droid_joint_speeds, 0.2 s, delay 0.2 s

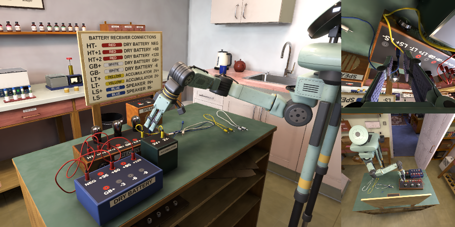R joints -20 103 -75 82 71 -100 75, 592 545 126, 46 21 -87, -41 91 0, 25. Torso joints 606. Base. Camera -72 1071 482, 68 -64 -35, -68 -73 1

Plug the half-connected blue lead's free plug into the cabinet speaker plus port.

[-0.12, 0.39, 0.23, -0.34, 0.36, -0.34, -0.57, 0.79, -0.005, 0.000, 0.000, 0.00]
